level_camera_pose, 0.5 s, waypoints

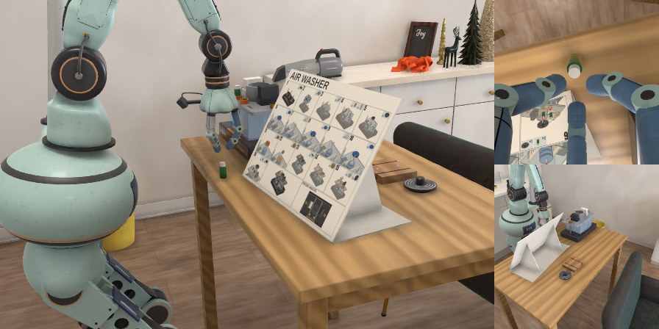R -84 406 1300, 0 100 1, 43 0 90, 21, tips 0 -19 147, 16 9 146, -16 9 146. Base. Camera 496, -1 34 94, 100 4 0
R479602575500600501543500590021t500500500i500500500m500500500 B500500500

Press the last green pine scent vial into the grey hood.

R479604575500600500543500590027t500496500i504502500m496502500
